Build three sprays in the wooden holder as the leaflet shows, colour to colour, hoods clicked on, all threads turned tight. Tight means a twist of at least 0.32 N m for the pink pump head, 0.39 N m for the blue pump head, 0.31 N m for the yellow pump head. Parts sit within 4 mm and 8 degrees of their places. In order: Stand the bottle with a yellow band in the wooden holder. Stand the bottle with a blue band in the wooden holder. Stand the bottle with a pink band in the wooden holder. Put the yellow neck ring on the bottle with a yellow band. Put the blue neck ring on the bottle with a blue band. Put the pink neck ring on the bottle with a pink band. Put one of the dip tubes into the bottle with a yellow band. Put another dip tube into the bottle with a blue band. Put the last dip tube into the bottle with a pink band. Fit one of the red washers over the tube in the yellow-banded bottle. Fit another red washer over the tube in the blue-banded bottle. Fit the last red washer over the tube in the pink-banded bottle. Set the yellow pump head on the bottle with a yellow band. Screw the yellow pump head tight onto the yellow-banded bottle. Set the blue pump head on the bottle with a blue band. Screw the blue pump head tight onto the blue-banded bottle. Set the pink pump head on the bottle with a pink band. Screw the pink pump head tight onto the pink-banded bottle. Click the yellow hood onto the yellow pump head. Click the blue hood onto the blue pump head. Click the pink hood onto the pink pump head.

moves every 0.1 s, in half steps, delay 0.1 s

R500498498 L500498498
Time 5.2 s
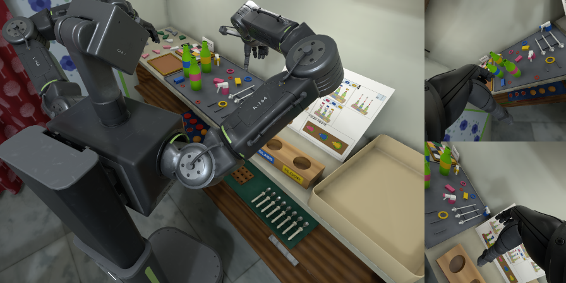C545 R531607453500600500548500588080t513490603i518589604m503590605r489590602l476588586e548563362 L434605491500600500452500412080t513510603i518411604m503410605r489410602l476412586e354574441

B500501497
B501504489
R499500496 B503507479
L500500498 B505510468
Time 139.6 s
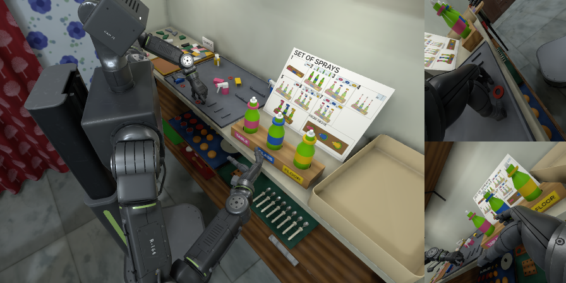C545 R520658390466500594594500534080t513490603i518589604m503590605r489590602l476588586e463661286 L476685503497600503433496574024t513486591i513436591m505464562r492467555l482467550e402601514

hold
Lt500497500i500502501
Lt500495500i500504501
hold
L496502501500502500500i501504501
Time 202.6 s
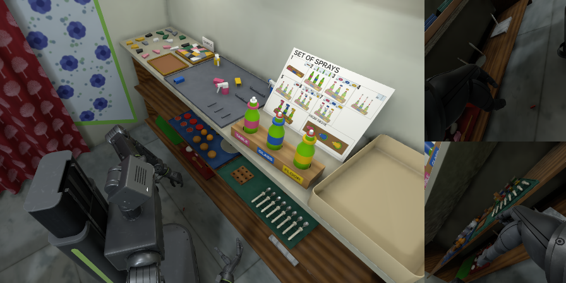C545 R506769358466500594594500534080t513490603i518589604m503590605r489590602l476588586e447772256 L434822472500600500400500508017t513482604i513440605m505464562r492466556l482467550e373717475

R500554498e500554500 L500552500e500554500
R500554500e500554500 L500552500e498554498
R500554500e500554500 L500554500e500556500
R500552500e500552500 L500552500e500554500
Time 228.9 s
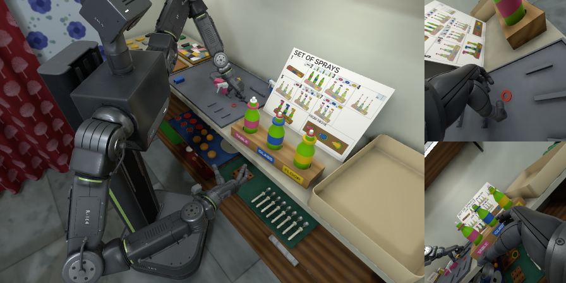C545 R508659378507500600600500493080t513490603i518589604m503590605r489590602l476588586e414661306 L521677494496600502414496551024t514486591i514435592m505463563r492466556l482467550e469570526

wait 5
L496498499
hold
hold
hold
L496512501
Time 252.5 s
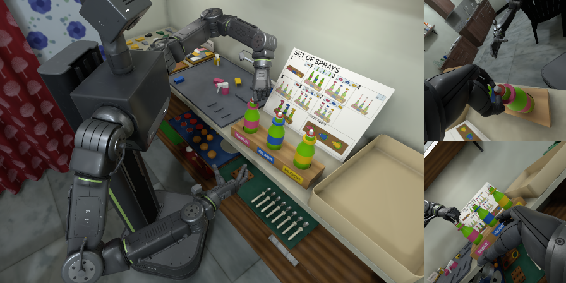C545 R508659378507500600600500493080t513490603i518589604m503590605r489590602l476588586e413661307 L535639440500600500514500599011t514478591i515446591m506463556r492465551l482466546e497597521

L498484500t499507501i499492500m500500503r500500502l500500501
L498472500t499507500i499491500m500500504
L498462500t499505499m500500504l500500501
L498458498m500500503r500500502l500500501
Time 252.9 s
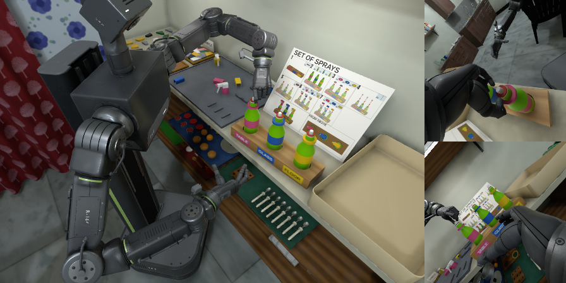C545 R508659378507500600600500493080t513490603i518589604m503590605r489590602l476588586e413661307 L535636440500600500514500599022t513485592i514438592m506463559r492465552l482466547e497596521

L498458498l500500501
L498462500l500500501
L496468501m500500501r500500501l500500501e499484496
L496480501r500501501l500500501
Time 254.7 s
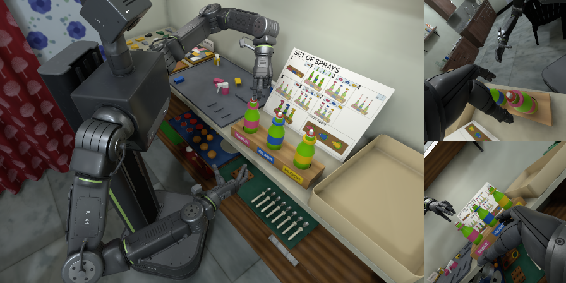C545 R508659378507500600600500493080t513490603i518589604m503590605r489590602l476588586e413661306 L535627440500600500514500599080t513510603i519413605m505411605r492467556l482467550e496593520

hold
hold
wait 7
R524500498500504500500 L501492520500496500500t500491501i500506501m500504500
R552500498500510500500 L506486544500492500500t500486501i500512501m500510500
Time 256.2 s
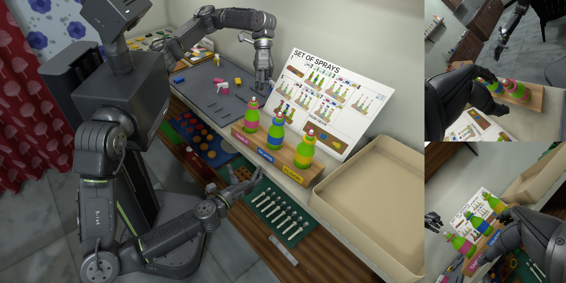C545 R524660377515499599599500485080t513490603i518589604m503590605r489590602l476588586e426664308 L538627455500600500497500600055t512494604i519428605m505425605r492467556l482467550e487597528

R594502496498518500500 L513526627500458500500t500498500i501500500m500501500
R596502496498518500500 L507526628500460500500t500494500i500503500m500501500r500499499l500500499
R598502494498518500500 L497526628502460500500t500499500i500501500m500502500r500499500l500499500
R598502494500518500500 L489526627502460500500t500496500i500502500
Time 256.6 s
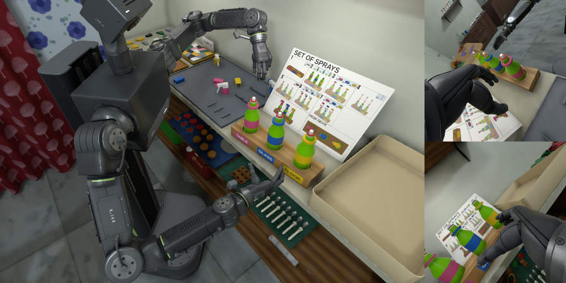C545 R542660377525500597597500475080t513490603i518589604m503590605r489590602l476588586e441664310 L540632478500600499472501596048t512489604i520430606m505428605r492466555l482467550e473604535

R596502494500518500500 L480528626502458500500t500502500i500501500l500500501
R594504496500518500500 L474528623502456500500e413542515
R592504507498518500500 L466528622502456500500e411536513
R587502526498516500500e596452508 L461528621502456500500e410520507
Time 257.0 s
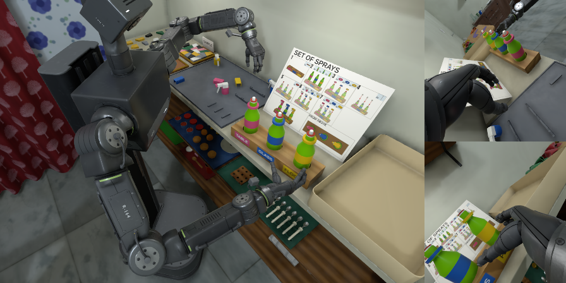C545 R559661377535499594594500465080t513490603i518589604m503590605r489590602l476588586e454663314 L536637500500600499447501585048t512491604i520430606m505429605r492466556l482467550e457611539

R572502550e598442508 L457528622502456500500i500499500e410498503
R556504564e591450517 L453526622502456500500e411484501
R539502569e575460525 L451524622502458500500e420484496
R529502562e559472530 L451526622502458500500e430494494
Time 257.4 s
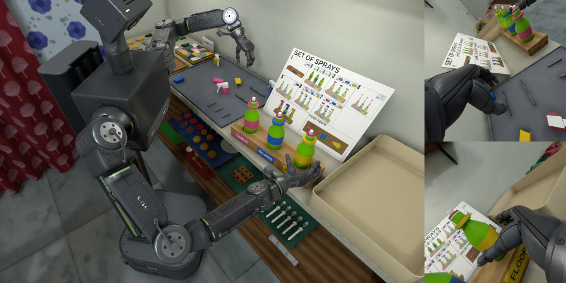C545 R571661387538500592592500462080t513490603i518589604m503590605r489590602l476588586e469655317 L529642522500600499427501568049t512491604i520430606m505429605r492466556l482467550e440610539

R516500540 L451526622502458500500
R507500519500502500500 L451528620500458502500
L451528619500458502500
L451528619502458500500
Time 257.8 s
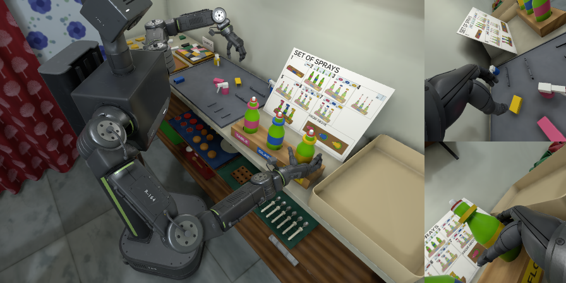C545 R573661393539500592592500461080t513490603i518589604m503590605r489590602l476588586e474653320 L521647544500600499412500547049t512491604i520430606m505429605r492466556l482467550e431611537

L451528620502458500500
L453526622502458500500
L453526620502458500500e491508497
L453528620502458500500e502514500
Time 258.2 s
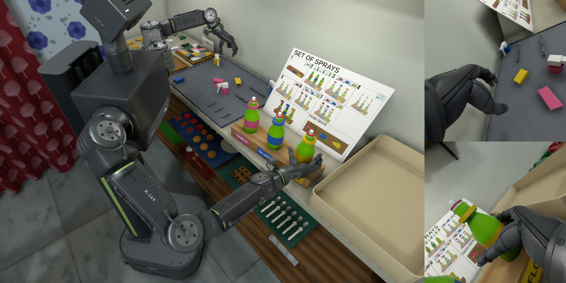C545 R573661393539500592592500461080t513490603i518589604m503590605r489590602l476588586e474653320 L512652566500600499403500523049t512491604i520430606m505429605r492466556l482467550e427611536

L453528620502456500500
L453528618502456502500
L458530609502456502500
L464530596502458500500
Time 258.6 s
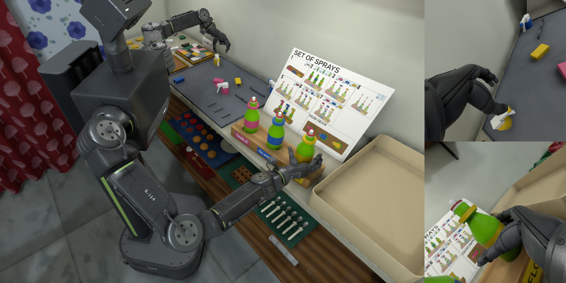C545 R573661393539500592592500461080t513490603i518589604m503590605r489590602l476588586e474653320 L504658587500600499400500496049t512491604i520430606m505429605r492466556l482467550e429613537

L473532575502470500500
L480532554
L488524528
hold
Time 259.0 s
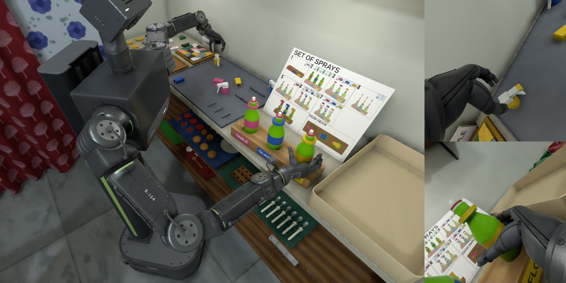C545 R573661393539500592592500461080t513490603i518589604m503590605r489590602l476588586e474653320 L500664599500600499401500483049t512491604i520430606m505429605r492466556l482467550e434615537

hold
hold
hold
hold
L500512500t500495500i500505500m500505500
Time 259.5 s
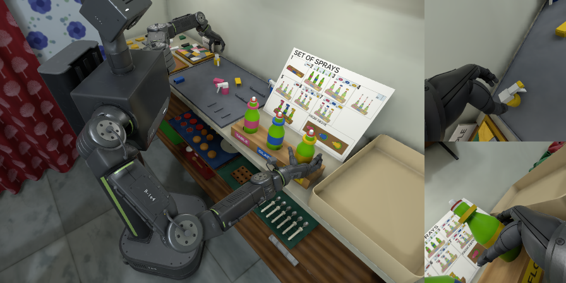C545 R573661393539500592592500461080t513490603i518589604m503590605r489590602l476588586e474653320 L500664599500600500401500483049t512491604i520430606m505429605r492466556l482467550e434615537

L502528500
L502536500t500495500m500505500
L500536498t500496500i500505500m500505500
L500528498t500496500i500506500m500505500
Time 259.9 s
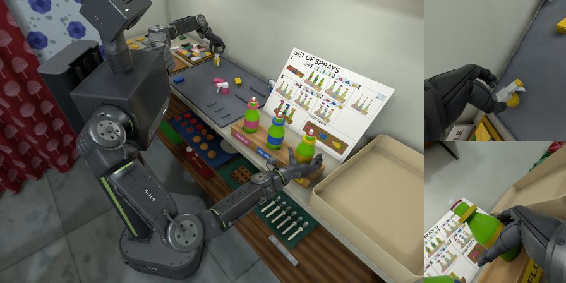C545 R573661393539500592592500461080t513490603i518589604m503590605r489590602l476588586e474653320 L501669599500600500401500483039t512486604i520434606m505435606r492466556l482467550e435617537

L498520498t500496500m500505500
Lt500496500i500506500m500506500
Lt500496500i500506500m500506500
Lt500496500i500506500m500506500
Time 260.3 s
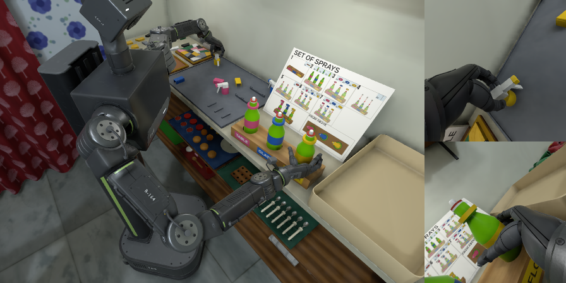C545 R573661393539500592592500461080t513490603i518589604m503590605r489590602l476588586e474653320 L501673599500600500401500483027t513482605i520442606m505442606r492466556l482467550e436618537

Lt500496500i500506500m500506500
Lt500495500i500506500m500506500
Lt500495500i500506500m500506500
Lt500495499i500503499m500503499l500500499
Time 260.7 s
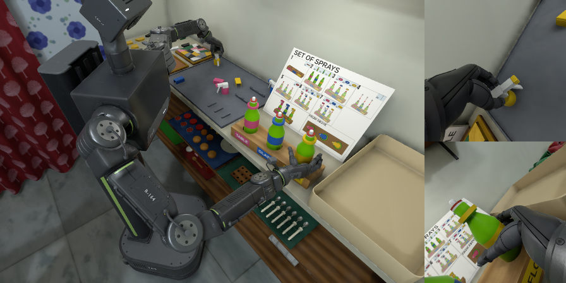C545 R573661393539500592592500461080t513490603i518589604m503590605r489590602l476588586e474653320 L501673599500600500401500483018t513479605i520448606m505448606r492466556l482467550e436618537

Lt501485495i499507497m500506496r500500498l500500498
L498494498t502477491i498510495m500509494l501500498
L498486498t503476491i498511495m500510494r500500497l501500498
L498472498t503476492i498513496m499512495l501500498
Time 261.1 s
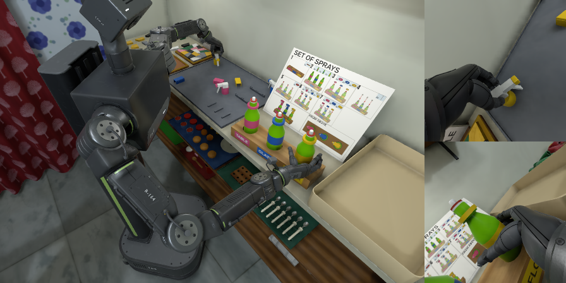C545 R573661393539500592592500461080t513490603i518589604m503590605r489590602l476588586e474653320 L501672599500600500401500483016t513477604i520449605m506448605r492466554l482467549e436618537

L498462498i498513496r500500498
L498458498r500500498l500500498
L498460498t503476491r500500498l500500498
L498472498
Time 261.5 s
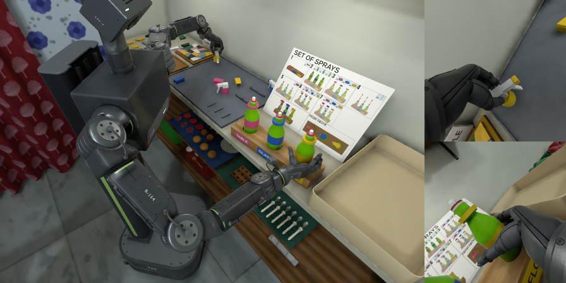C545 R573661393539500592592500461080t513490603i518589604m503590605r489590602l476588586e474653320 L501666599500600500401500483015t513477604i521449606m505449605r492466551l482467546e435616538

Lr500500498l500500498
hold
hold
L507482479500502500500r500499498l500499499
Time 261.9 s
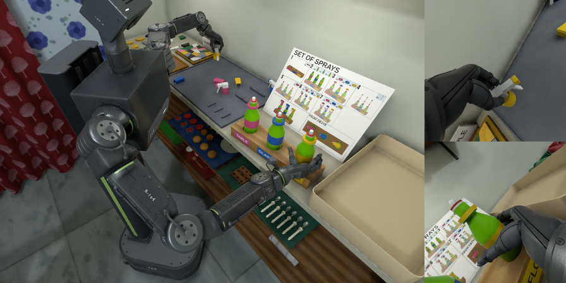C545 R573661393539500592592500461080t513490603i518589604m503590605r489590602l476588586e474653320 L501664599500600500401500483015t513477604i521449606m505449605r492466549l482467544e435615538

L516468457500504500500
L532460427500510500500
L542460405500516500500
L552464389498520500500
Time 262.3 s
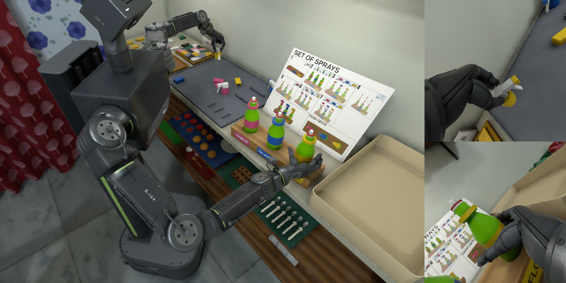C545 R573661393539500592592500461080t513490603i518589604m503590605r489590602l476588586e474653320 L505659591500600500401500486015t513477604i521449606m505449605r492465548l482466543e429612537

L555470381498520500500i497513495r499499499l500499499
L556472376498520498500
L556470374498518498500
L556470374498518498500
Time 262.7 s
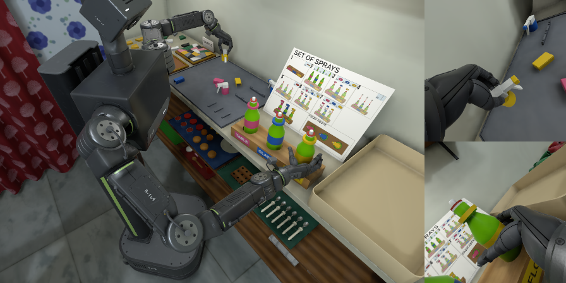C545 R573661393539500592592500461080t513490603i518589604m503590605r489590602l476588586e474653320 L515654571500600501400500498015t513477604i520449606m505449605r491464547l482465542e427609536

L556470374496518501500
L556472376496520501500
L558472376498520500500
L556472376498520498500e546496509
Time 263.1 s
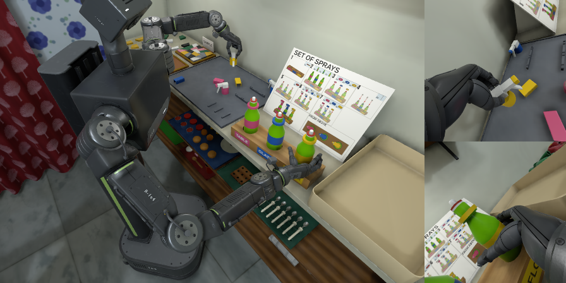C545 R573661393539500592592500461080t513490603i518589604m503590605r489590602l476588586e474653320 L525649549499600500400499509015t513477604i520449606m505449605r491464547l482465542e431606537

L556470374498518498500e554502510
L556470374498518498500
L556470376498518500500
L556470376498520500500
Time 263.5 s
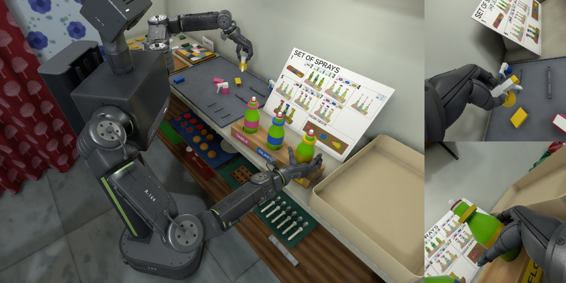C545 R573661393539500592592500461080t513490603i518589604m503590605r489590602l476588586e474653320 L536644527500600499402500520015t513477604i520449606m505449605r491464547l482465542e441606539

L556472376498520500500
L556470376498518498500
L554470377498518498500
L554470377498518500500
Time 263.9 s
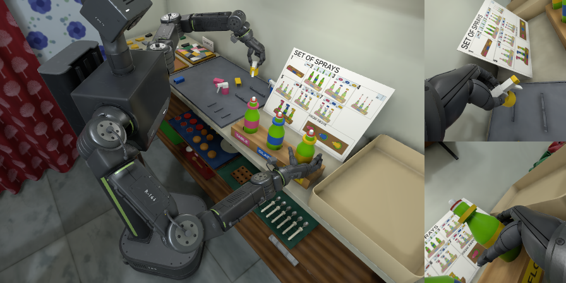C545 R573661393539500592592500461080t513490603i518589604m503590605r489590602l476588586e474653320 L546639505499600499405499532015t513477604i520449606m505449605r491464547l482465542e457605539

L554472377498518500500
L554472377500518500500
L552472375500518498500
L548470374498520498500
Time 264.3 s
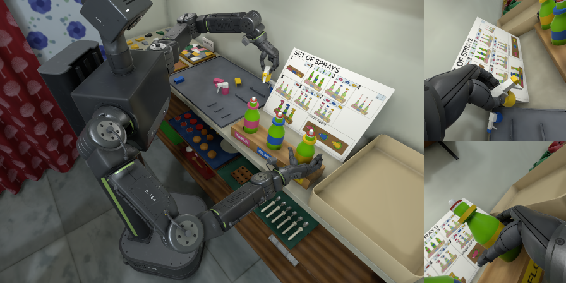C545 R573661393539500592592500461080t513490603i518589604m503590605r489590602l476588586e474653320 L557634484498600498409499542015t513477604i520449606m505449605r491464547l482465542e477605533

L544470372498520498500e601490445
L537470371498518498500
L533470370500518498500
L527470369500518498500
